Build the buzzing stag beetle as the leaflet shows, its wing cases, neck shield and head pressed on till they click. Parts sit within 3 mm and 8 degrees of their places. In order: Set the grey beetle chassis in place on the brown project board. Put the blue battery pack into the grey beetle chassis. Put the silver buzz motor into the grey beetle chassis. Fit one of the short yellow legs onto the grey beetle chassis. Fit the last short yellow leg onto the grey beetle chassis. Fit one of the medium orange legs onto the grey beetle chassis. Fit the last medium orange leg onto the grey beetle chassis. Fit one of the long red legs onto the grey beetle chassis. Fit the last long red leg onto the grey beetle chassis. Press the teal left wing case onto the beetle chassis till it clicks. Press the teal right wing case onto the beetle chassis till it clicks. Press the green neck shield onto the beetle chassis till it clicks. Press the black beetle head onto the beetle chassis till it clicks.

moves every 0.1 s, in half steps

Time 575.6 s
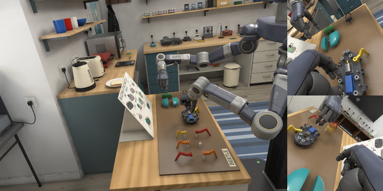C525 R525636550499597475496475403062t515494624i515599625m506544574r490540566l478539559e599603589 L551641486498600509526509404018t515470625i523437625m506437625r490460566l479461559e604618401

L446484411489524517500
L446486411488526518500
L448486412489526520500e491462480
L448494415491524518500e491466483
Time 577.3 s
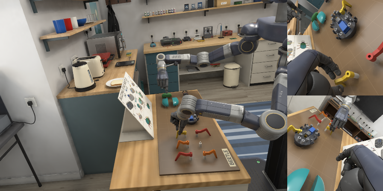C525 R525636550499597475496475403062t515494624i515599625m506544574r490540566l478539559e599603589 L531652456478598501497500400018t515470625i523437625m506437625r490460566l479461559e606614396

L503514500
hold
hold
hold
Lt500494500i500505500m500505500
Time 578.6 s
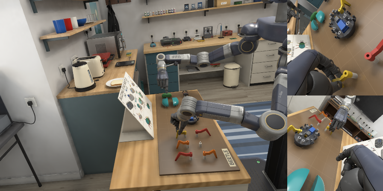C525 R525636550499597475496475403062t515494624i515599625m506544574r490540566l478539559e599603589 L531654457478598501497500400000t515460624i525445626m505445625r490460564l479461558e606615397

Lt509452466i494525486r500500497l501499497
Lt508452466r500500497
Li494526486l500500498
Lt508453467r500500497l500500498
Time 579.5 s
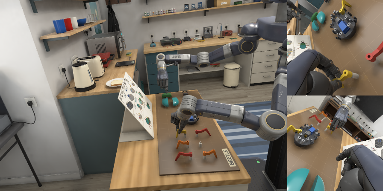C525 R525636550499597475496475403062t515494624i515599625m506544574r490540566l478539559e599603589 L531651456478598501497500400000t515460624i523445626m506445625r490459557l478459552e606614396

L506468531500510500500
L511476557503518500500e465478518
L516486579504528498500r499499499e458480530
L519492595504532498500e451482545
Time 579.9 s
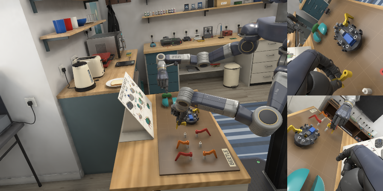C525 R525636550499597475496475403062t515494624i515599625m506544574r490540566l478539559e599603589 L533645468479598506483502402000t515460624i523445625m506445625r490458556l478458551e600611400

L520492603504534498500e451484555
L522492604506534499500e450482562
L520494603506534499500
L518496602506534499500
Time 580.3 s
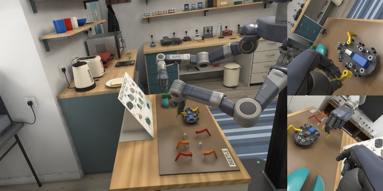C525 R525636550499597475496475403062t515494624i515599625m506544574r490540566l478539559e599603589 L537644492483598514458505409000t515460624i523445625m506445625r490458556l478458551e590608414

L518498599504532498500
L518508583503528500500
L514522560503520500500
L509530533503512500500e490494535
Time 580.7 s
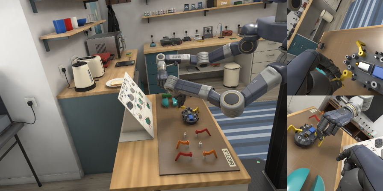C525 R525636551499597475496475403062t515494624i515599625m506544574r490540566l478539559e599603589 L541645510487597519440508420000t515460624i523445625m506445625r490458556l478458551e584606429

L504528511
L501520498
L502510497
hold
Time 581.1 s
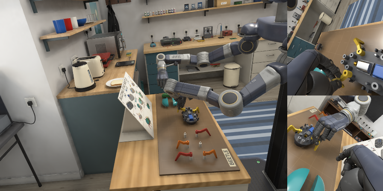C525 R525636551499597475496475403062t515494624i515599625m506544574r490540566l478539559e599603589 L541650512488597520438509422000t515460624i523445625m506445625r490458556l478458551e584607431

hold
L501502498500502500500
L501504498502502501500
L501508498500502503500
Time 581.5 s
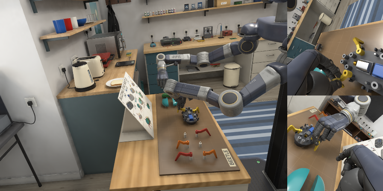C525 R525636551499597475496475403062t515494624i515599625m506544574r490540566l478539559e599603589 L541650512488597521438509422000t515460624i523445625m506445625r490458556l478458551e584607431

L501510498
L501512498500500500500
L501512498
L503512500
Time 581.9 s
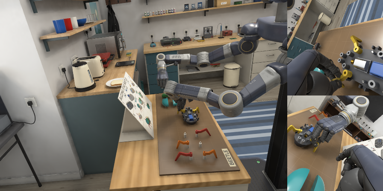C525 R525636551499597475496475403062t515494624i515599625m506544574r490540566l478539559e599603589 L541652512487597520437508422000t515460624i523445625m506445625r490458556l478458551e584608432

L503512500
hold
L501504498
hold
Lt508454468m498525483r500499500
Lt505463479i496521490m499520488
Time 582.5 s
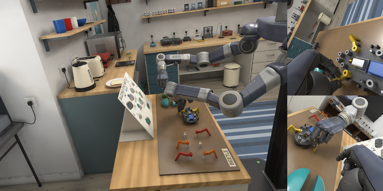C525 R525636551499597475496475403062t515494624i515599625m506544574r490540566l478539559e599603589 L541654512487597520437508423000t515460624i523445625m506445625r490457556l478458551e584609432

Lt501486495i499507497m500507497r500500499
Lt500501500i500499500m500499500r500501500
Lt500502500i500498500m500498500
Lt500503500i500497500m499497500
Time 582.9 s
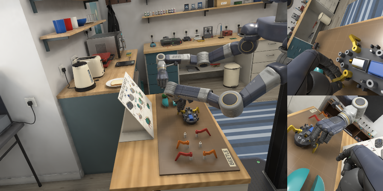C525 R525636551499597475496475403062t515494624i515599625m506544574r490540566l478539559e599603589 L541654512487597521437508423005t515462624i523442626m506443626r490458556l478458550e584609432

Lt500503500i500496500m499496500
Lt500509500i500493500m500492500r500501504l501502502
Lt500507500i500496500m501496500l501502505
Lt500504500r500501507l500501504
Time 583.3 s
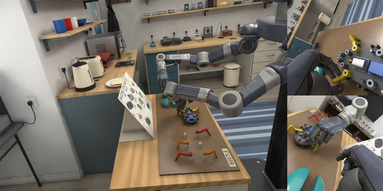C525 R525636551499597475496475403062t515494624i515599625m506544574r490540566l478539559e599603589 L541654512487597520437508423018t515470624i523436626m506436626r490459559l479460553e584609432

Ll500501506
L504498498r500501504
L504482498r500500502
L501464496r500500502
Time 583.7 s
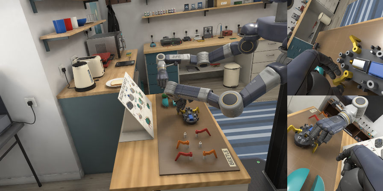C525 R525636551499597475496475403062t515494624i515599625m506544574r490540566l478539559e599603589 L541652512487597520437508423019t515470624i523436626m506437626r490460565l478461559e584608431

L500452487500498500500l501500501
L497452472500494500500
L495462439499486502500e505484445
L492476411498478503500e517494424
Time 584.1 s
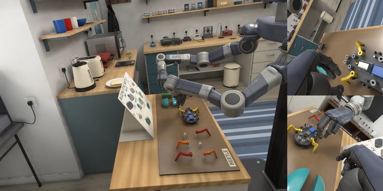C525 R525636551499597475496475403062t515494624i515599625m506544574r490540566l478539559e599603589 L540642505486597519442507419019t515470624i523436626m506437626r490460566l479461560e584605424

L488486396498474503500e528504423
L488490390497474500500e535504428
L488492390497474500500e535500433
L488492393496474502500e537498438
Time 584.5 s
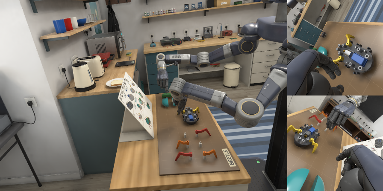C525 R525636550499597475496475403062t515494624i515599625m506544574r490540566l478539559e599603589 L537639481481597514459505409019t515470624i523436626m506437626r490460566l479461560e592607407

L487492395496474502500e538496443
L488492393498474503500e538496449
L487492392498474503500e537494453
L487494395496474502500e532492459
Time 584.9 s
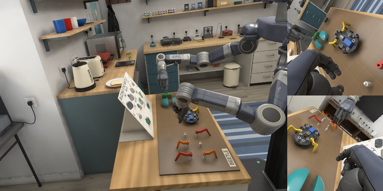C525 R525636550499597475496475403062t515494624i515599625m506544574r490540566l478539559e599603589 L533637458476597508478502403019t515470624i523436626m506437626r490460566l479461560e602608395

L487502398496474502500e530494465
L488512406497476500500e530496473
L493530435499484502500
L498546468499492502500
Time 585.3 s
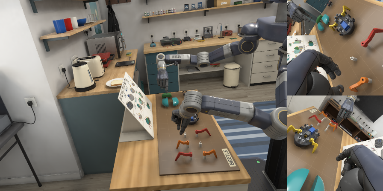C525 R525635550499597475496475403062t515494624i515599625m506544574r490540566l478539559e599603589 L530640438475597502495501400019t515470624i523436626m506437626r490460566l479461560e609609389

L500544487
L501530498
hold
L502504501
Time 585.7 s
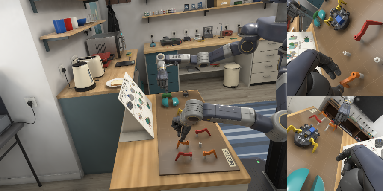C525 R525636550499597475496475403062t515494624i515599625m506544574r490540566l478539559e599603589 L530646436475597501496500400019t515470624i523436626m506437626r490460566l479461560e611612390

hold
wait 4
L503500502
hold
hold
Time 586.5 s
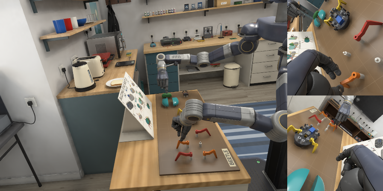C525 R525636550499597475496475403062t515494624i515599625m506544574r490540566l478539559e599603589 L530646437475597501496500400019t515470624i523436626m506437626r490460566l479461560e611612390

hold
L500518500
L500534500
L502536501
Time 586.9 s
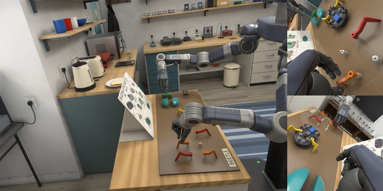C525 R525636550499597475496475403062t515494624i515599625m506544574r490540566l478539559e599603589 L530651437475597501496500400019t515470624i523436626m506437626r490460566l479461560e611613391

L503528500
L503514500
hold
L503502500
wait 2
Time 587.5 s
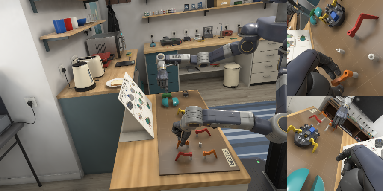C525 R525636550499597475496475403062t515494624i515599625m506544574r490540566l478539559e599603589 L530653437475597501496500400019t515470624i523436626m506437626r490460566l479461560e612615392

hold
Lt500495500i500506500m500506500
hold
Lt500495500i500506500m500506500
Lt500495500i500506500m500506500
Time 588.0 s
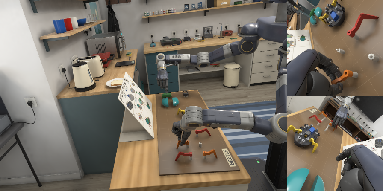C525 R525636550499597475496475403062t515494624i515599625m506544574r490540566l478539559e599603589 L530653437475597501496500400007t515465625i523443626m506443626r490460566l479461560e612615392

Lt500495500i500506500m500506500
Lt500498499m500503499
Lt502480492i498510495m499509494r500500499l500500499
Lt505462479i496518490m498517488r500500497l500500498
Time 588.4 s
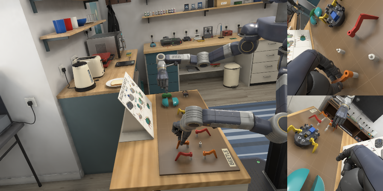C525 R525636550499597475496475403062t515494624i515599625m506544574r490540566l478539559e599603589 L530653437475597501496500400002t515463624i523446626m506446625r490460565l479461559e612615392

Lt508452467i494525485m498523484l501500497
Lt508454468r500500497
Lt508454469r500500497l501499497
Lt507455469r500500497
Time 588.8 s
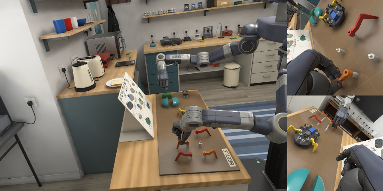C525 R525636550499597475496475403062t515494624i515599625m506544574r490540566l478539559e599603589 L530653436475597501496500400000t516461623i523446625m506447625r490460561l479461555e612615392

Lr500500497l500500498
Lr500499497l500500498
hold
L502492501
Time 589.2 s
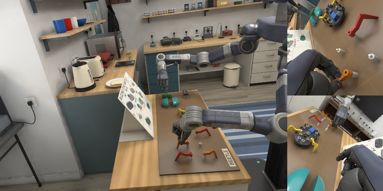C525 R525636550499597475496475403062t515494624i515599625m506544574r490540566l478539559e599603589 L530653437475597501496500400000t516461623i523446625m506446625r490459558l479460553e612615392

L502476501r500499498l500499498e492480491
L502458501e490472487
L503444500
L505440519t506455470r499499499l500499499
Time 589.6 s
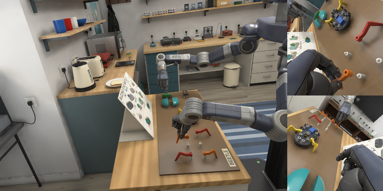C525 R525636550499597475496475403062t515494624i515599625m506544574r490540566l478539559e599603589 L530643437475597501496500400000t516461623i523446625m506446625r490458557l479459551e610611390

L508444550
L513466580501502498500
L517494598503502500500e473498522
L516514608503502500500e473504527
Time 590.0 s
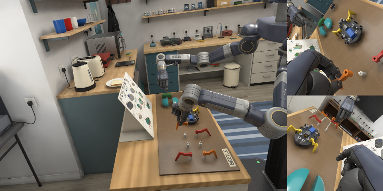C525 R525636550499597475496475403062t515494624i515599625m506544574r490540566l478539559e599603589 L533638455475597503495501400000t515461623i523446625m506446625r490458556l478459551e606609392

L516520608504504498500e470508535
L516522605e469508539
L516522605504502501500e469508542
L517522603504504501500e469506545
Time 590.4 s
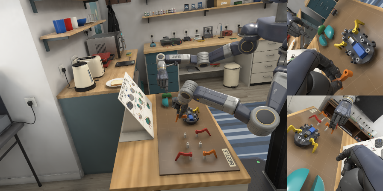C525 R525636550499597475496475403062t515494624i515599625m506544574r490540566l478539559e599603589 L536642479476597506492504400000t515461623i523446625m506446625r490458556l478459551e600612401

L517522601503504500500e468504546
L514522588503502500500e472502544
L511522570503502500500e478502537
L507522546
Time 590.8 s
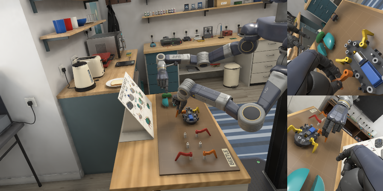C525 R525636551499597475496475403062t515494624i515599625m506544574r490540566l478539559e599603589 L538647497477597507490505401000t515461623i523446625m506446625r490458556l478459551e595613410

L505524522
L503518505
L503508500502500501500
hold
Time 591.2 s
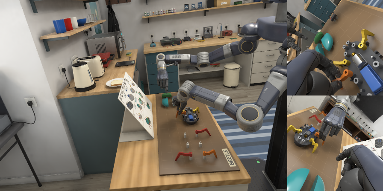C525 R525636550499597475496475403062t515494624i515599625m506544574r490540566l478539559e599603589 L539650499477597508490506401000t515461623i523446625m506446625r490458556l478459551e595615412

hold
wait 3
L501502496
hold
Lt505456470m498523485
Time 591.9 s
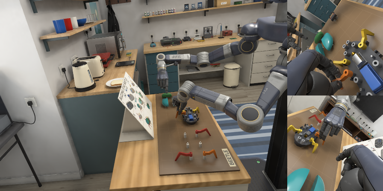C525 R525636551499597475496475403062t515494624i515599625m506544574r490540566l478539559e599603589 L539650499476597508490506401000t515461623i523446625m506446625r490458556l478459551e595615412

hold
hold
L503502500
L504504498
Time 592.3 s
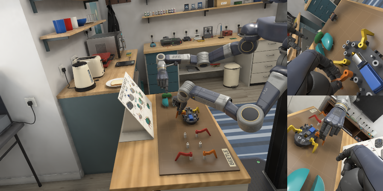C525 R525636551499597475496475403062t515494624i515599625m506544574r490540566l478539559e599603589 L539650499477597508490506401000t515461623i523446625m507446625r490458556l478459551e595615412

L504508498
L503510500
L503512500
L503514500
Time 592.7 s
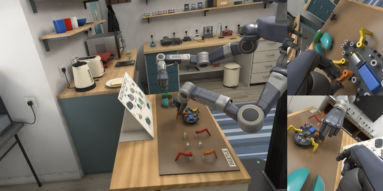C525 R525636550499597475496475403062t515494624i515599625m506544574r490540566l478539559e599603589 L539651499476597508490506401000t515461623i523446625m507446625r490458556l478459551e596616412

L503516500
L503516500
L504514498500500500500
hold
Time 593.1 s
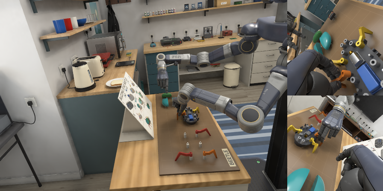C525 R525636551499597475496475403062t515494624i515599625m506544574r490540566l478539559e599603589 L539653499477597509491507401000t513461623i523447625m507445626r490458556l478459551e596617412

Lt507457471i495524487m497525483
hold
hold
L502502497
L504492495
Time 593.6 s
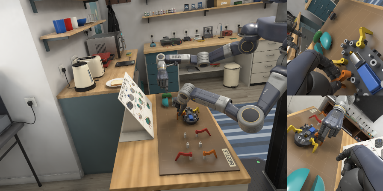C525 R525636551499597475496475403062t515494624i515599625m506544574r490540566l478539559e599603589 L539652499477597508491506401000t514461623i523446625m507445626r490458556l478459551e596617412

L504486498
L502484497
L503488500
hold
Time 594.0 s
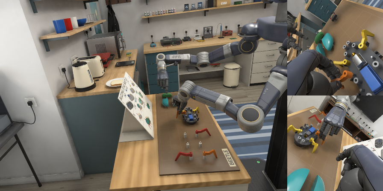C525 R525636550499597475496475403062t515494624i515599625m506544574r490540566l478539559e599603589 L539649499477597508491506401000t514461623i523447625m507445626r490458556l478459551e595616412

hold
L501500498t508457471m497526482
L501500498502500501500
L502502497506494505500
L505504497510488510500
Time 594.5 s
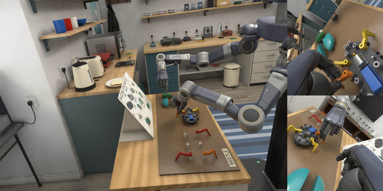C525 R525636551499597475496475403062t515494624i515599625m506544574r490540566l478539559e599603589 L539649499475596510492508401000t514461623i523446625m507445626r490458556l478459551e597617411

L505504497511486512500e527518483
L505502497511488512500
L504502498508492506500
hold
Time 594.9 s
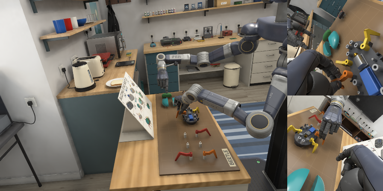C525 R525636550499597475496475403062t515494624i515599625m506544574r490540566l478539559e599603589 L539649498467593514500515401000t514461623i523446625m507445626r490458556l478459551e603622408

hold
hold
L501504498499502502500
L501508498
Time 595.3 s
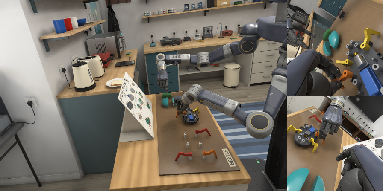C525 R525636550499597475496475403062t515494624i515599625m506544574r490540566l478539559e599603589 L539650498467593514499515401000t514461623i523446625m507445626r490458556l478459551e603622408

L503510500
L503510500
L501512498
L501514498
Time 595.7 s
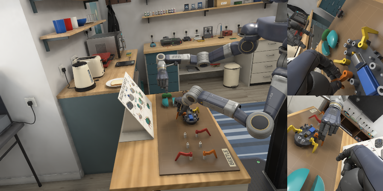C525 R525636550499597475496475403062t515494624i515599625m506544574r490540566l478539559e599603589 L539652499467593514499515401000t514461623i523447625m507445626r490458556l478459551e603623409

L501514498t508457472m497526481
L501512498
L501508498
hold
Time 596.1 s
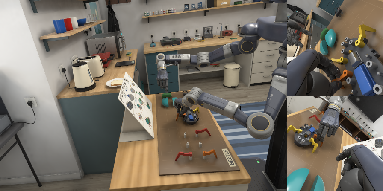C525 R525636550499597475496475403062t515494624i515599625m506544574r490540566l478539559e599603589 L539654498467593514499515401000t515461623i523446625m507446625r490458556l478459551e604623409

hold
Lt505466482i496519491m498521487
Lt501487495i499507497m499508496
Lt500501500i500499500m500499500
Lt500502500i500498500m500498500
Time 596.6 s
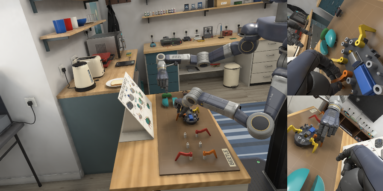C525 R525636551499597475496475403062t515494624i515599625m506544574r490540566l478539559e599603589 L539654498467593514499515401004t515463624i523445625m506444626r490458556l478459551e604623409

Lt500502500i500497500m500497500
Lt500503500i500496500m500496500
Lt500507500i500493500m500493499r500501502l500500503
Lt500505500r500502506l500501503
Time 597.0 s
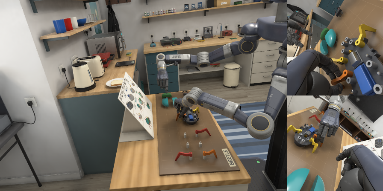C525 R525636550499597475496475403062t515494624i515599625m506544574r490540566l478539559e599603589 L539654498467593514499515401015t515468624i523439625m506438625r490458558l478459552e604623409

Lm500497500r500500505l501502506
Lr500500503l500501503
L503498500t500500501r500500502l500500502
L503482500r500500502l500500502
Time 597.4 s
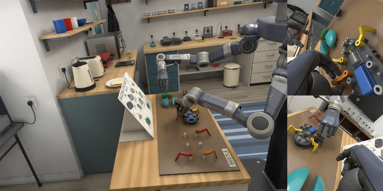C525 R525636550499597475496475403062t515494624i515599625m506544574r490540566l478539559e599603589 L539653498467593514499515401018t515470624i523437625m506436626r490459562l478460556e604623409

L503462500r500500502
L501448498r500500502
L502438494498500499500l501500501e472462490
L508438468498500493500r500500501l501500501e479456475
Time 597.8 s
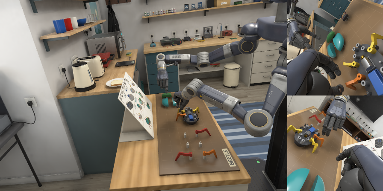C525 R525636551499597475496475403062t515494624i515599625m506544574r490540566l478539559e599603589 L539641497468594514499514401018t515470625i523437625m506436626r490459565l478460558e600619408

L514444437497502488500r500501501
L520466411497502482500l500501501
L524490396495504478500r500501501
L525504392493504477500
